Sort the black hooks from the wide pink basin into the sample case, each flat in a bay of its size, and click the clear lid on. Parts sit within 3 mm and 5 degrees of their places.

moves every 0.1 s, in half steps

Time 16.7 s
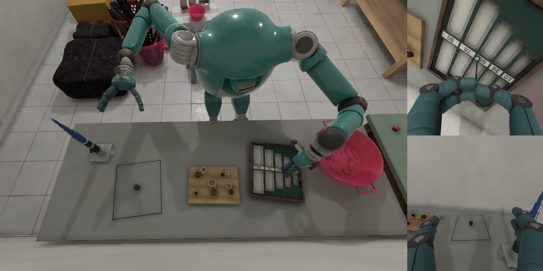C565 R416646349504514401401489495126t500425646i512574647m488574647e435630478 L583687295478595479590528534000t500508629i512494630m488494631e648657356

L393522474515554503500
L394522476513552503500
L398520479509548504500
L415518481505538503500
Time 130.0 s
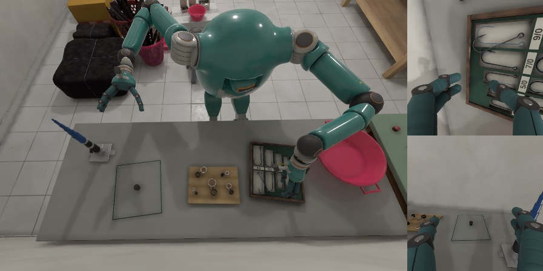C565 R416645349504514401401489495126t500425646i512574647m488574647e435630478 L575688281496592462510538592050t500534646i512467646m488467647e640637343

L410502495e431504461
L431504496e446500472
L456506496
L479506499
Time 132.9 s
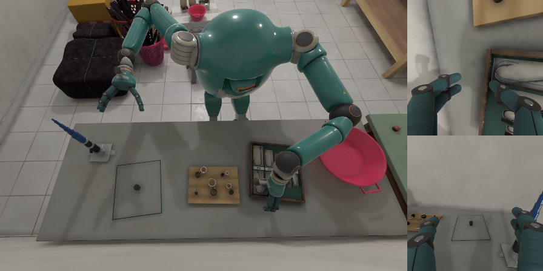C565 R416645349504514401401489495126t500425646i512574647m488574647e435630478 L560694270495593462510538592050t500534645i512467646m488467647e623641336

L492500502
hold
L498498500
L500488500
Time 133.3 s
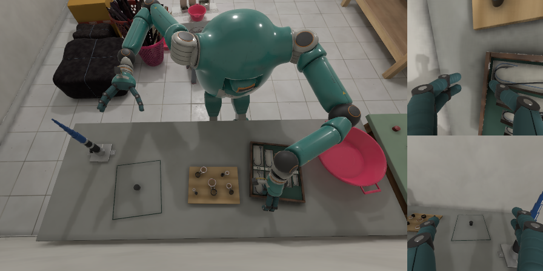C565 R416646349504514401401489495126t500425646i512574647m488574647e435630478 L558694270496593462510538592050t500534646i512467646m488467647e622641335

L501476504e504482499
L501476520e513482503
L499486539e520490506
L501492545
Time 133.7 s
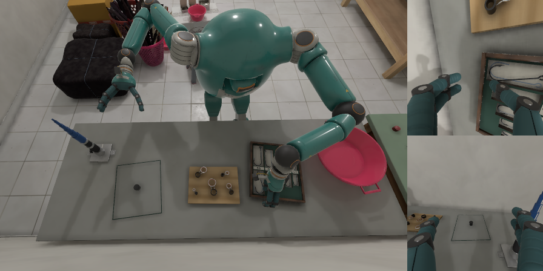C565 R416646349504514401401489495126t500425646i512574647m488574647e435630478 L558690274495592462510538592050t500534646i512467646m488467647e625638336

L500494541
L499496523
hold
hold
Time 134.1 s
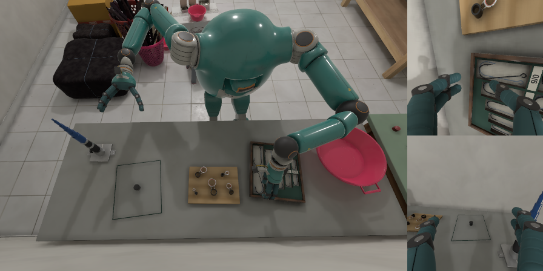C565 R416645349504514401401489495126t500425646i512574647m488574647e435630478 L558689280495592462510538592050t500534646i512467646m488467647e627638337

L494508508
L488514517
L486522518
L489524513
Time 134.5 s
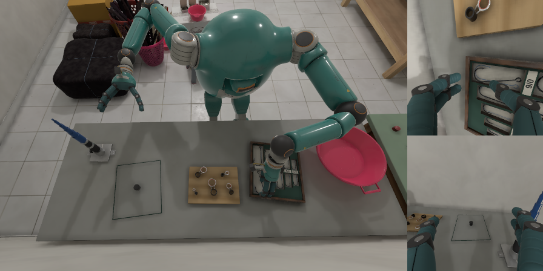C565 R416645349504514401401489495126t500425646i512574647m488574647e435630478 L556692282495592462510538592050t500534646i512467646m488467647e626640337

L496522507
L499516502
L500512500
L500512500
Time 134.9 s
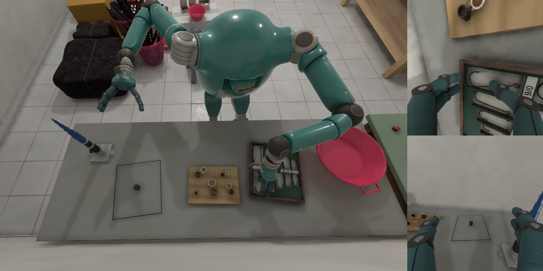C565 R416645349504514401401489495126t500425646i512574647m488574647e435630478 L556696283495592462510538592050t500534646i512467646m488467647e626642337

L504508499
L506502499
L508502498
L510502500t500500499
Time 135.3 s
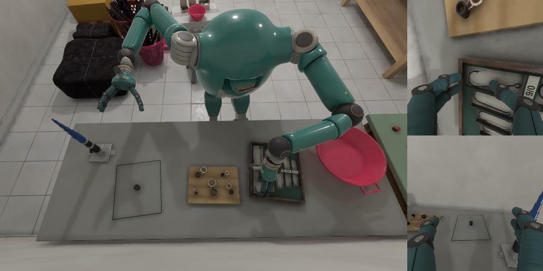C565 R416646349504514401401489495126t500425646i512574647m488574647e435630478 L556696283495593462510538592050t500534646i512467646m488467647e627643337

L510502500
L508500498
Lt500501500
hold
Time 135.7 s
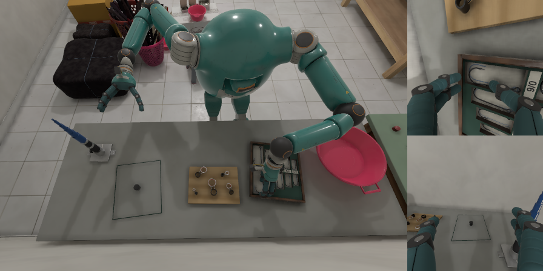C565 R416645349504514401401489495126t500425646i512574647m488574647e435630478 L558697283496593462510538592050t500534645i512467646m488467647e628643338

L498494500
L498484499
L499474494
L502470489
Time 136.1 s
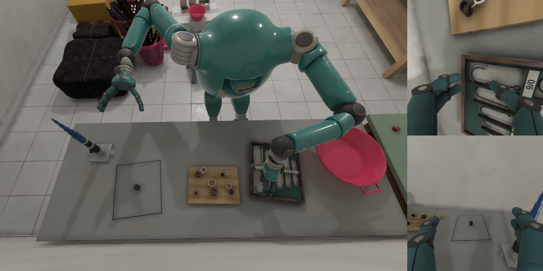C565 R416645349504514401401489495126t500425646i512574647m488574647e435630478 L558693283495592462510538592050t500534645i512467646m488467647e628641338

L503474487
L503480485
hold
L500498498
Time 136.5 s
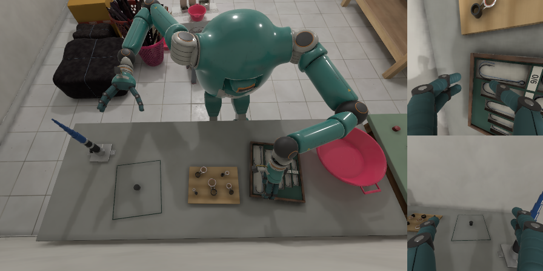C565 R416646349504514401401489495126t500425646i512574647m488574647e435630478 L558689280495592462510538592050t500534645i512467646m488467647e627639337

L500500500
hold
L500500498
L493504489
L487508480
L484512475
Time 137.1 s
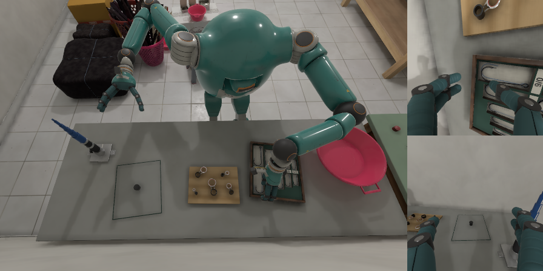C565 R416645349504514401401489495126t500425646i512574647m488574647e435630478 L557690278495593462510538592050t500534645i512467646m488467647e625640336

L483512473
L488516476
L490518484e485502495
L496518491
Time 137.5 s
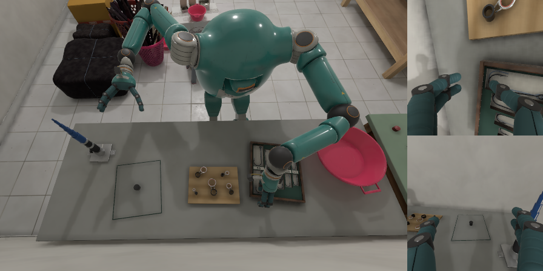C565 R416645349504514401401489495126t500425646i512574647m488574647e435630478 L554693273495593463510538592050t500534645i512467646m488467647e620641335

L497514497
L500514500
L500512500
L498508500
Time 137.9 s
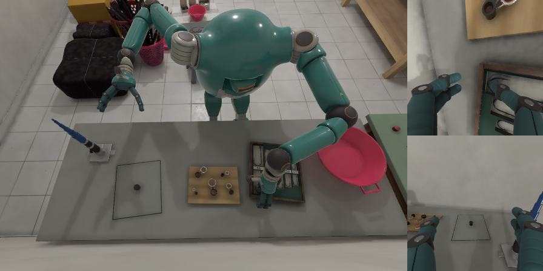C565 R416646349504514401401489495126t500425646i512574647m488574647e435630478 L554696272495592462510538592050t500534645i512467646m488467647e620642335

L494502501
L492500502
L492500502
L494500501
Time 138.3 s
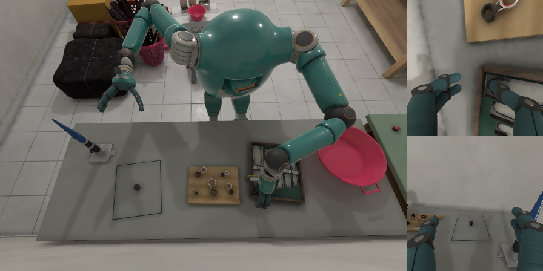C565 R416646349504514401401489495126t500425646i512574647m488574647e435630478 L552696273495593462510538592050t500534645i512467646m488467647e618642334

L494500501
hold
L498498499
L500486500
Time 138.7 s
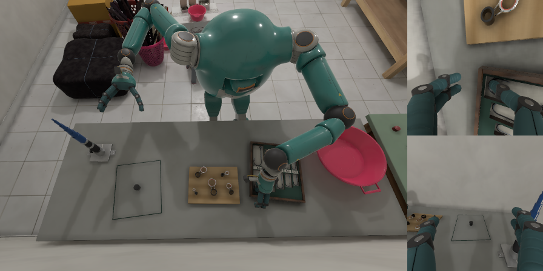C565 R416646349504514401401489495126t500425646i512574647m488574647e435630478 L552696273496593462510538592050t500534645i512467646m488467647e618642334

L503474503
L516472515
L527476528
L530482532
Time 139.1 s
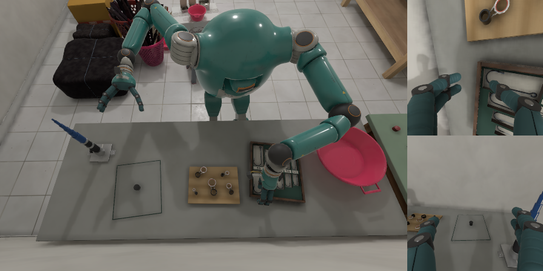C565 R416646349504514401401489495126t500425646i512574647m488574647e435630478 L554691275495592462510538592050t500534645i512467646m488467647e622640335

L527486526
L516492517
hold
hold
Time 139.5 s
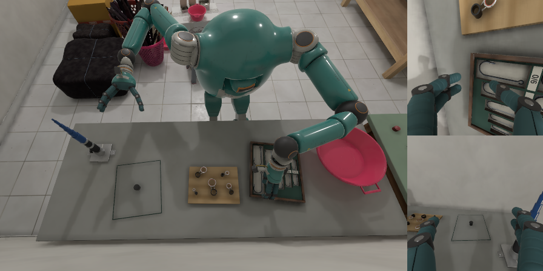C565 R416645349504514401401489495126t500425646i512574647m488574647e435630478 L558689280495592462510538592050t500534645i512467646m488467647e627639337

hold
hold
L510498500
L525496500
L540496503e532492515
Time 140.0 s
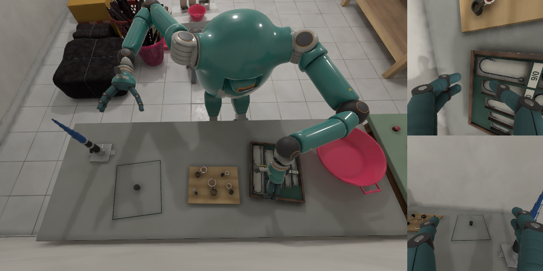C565 R416646349504514401401489495126t500425646i512574647m488574647e435630478 L561689280495592462510538592050t500534645i512467646m488467647e629639338

L550500504e540490519
L544504504
L532506503
L515502501
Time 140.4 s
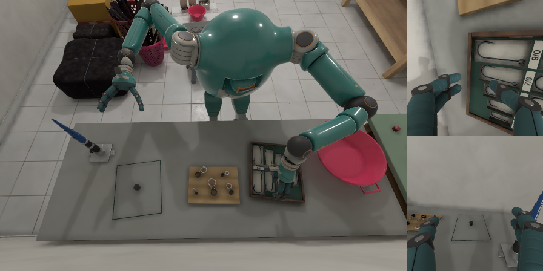C565 R416646349504514401401489495126t500425646i512574647m488574647e435630478 L570689281495592462510538592050t500534645i512467646m488467647e636638342

L504500499
hold
hold
L493506489
L487514479
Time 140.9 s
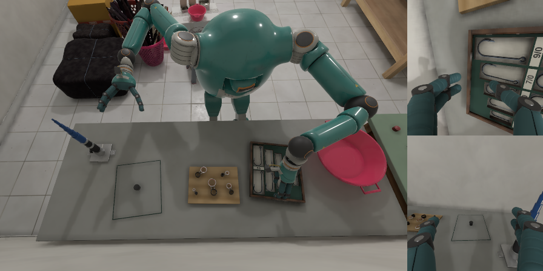C565 R416645349504514401401489495126t500425646i512574647m488574647e435630478 L570689280495592462510538592050t500534645i512467646m488467647e636638341

L486520475
L489522478
L493520487
L497518497
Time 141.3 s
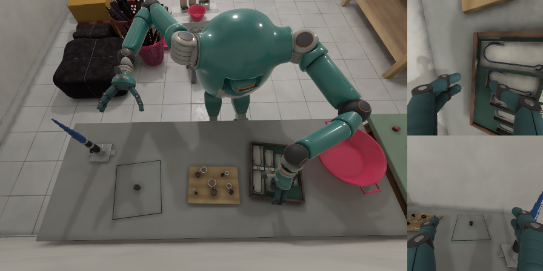C565 R416646349504514401401489495126t500425646i512574647m488574647e435630478 L567694275495593462510538592050t500534645i512467646m488467647e632641339

L500516500
L500514500
L504508501
L507502502
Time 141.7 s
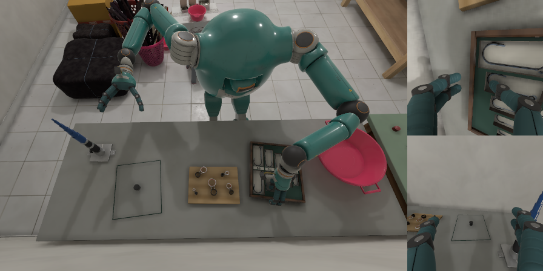C565 R416646349504514401401489495126t500425646i512574647m488574647e435630478 L567697275495593462510538592049t500534645i512467646m488467647e632642340

hold
L502500501t500501501
L500492500
L500482500
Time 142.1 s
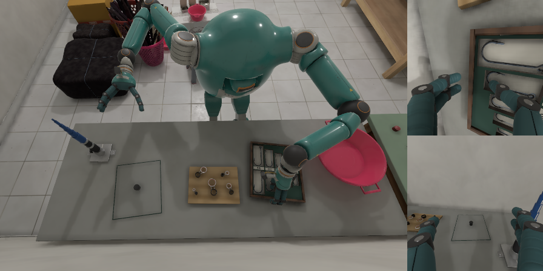C565 R416646349504514401401489495126t500425646i512574647m488574647e435630478 L568696276495593462510538592049t500534645i512467646m488467647e632642340

L504472509
L509472519
L509476522
L511482520
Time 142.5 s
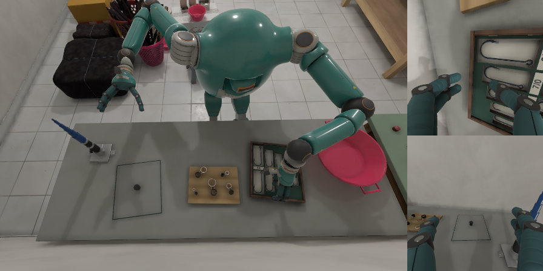C565 R416645349504514401401489495126t500425646i512574647m488574647e435630478 L570690279495592462510538592050t500535646i512467646m488467647e635639341

L507490513
hold
hold
hold
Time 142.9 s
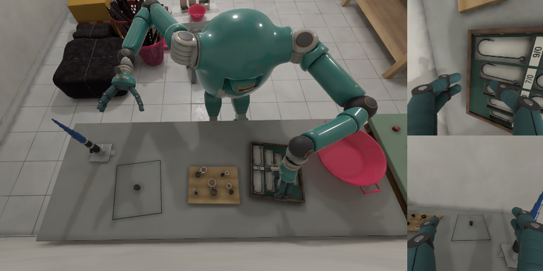C565 R416646349504514401401489495126t500425646i512574647m488574647e435630478 L570689281495592462510538592050t500535646i512467646m488467647e637638342

L517496502
L540494503e528486516
L566496503
L581500505
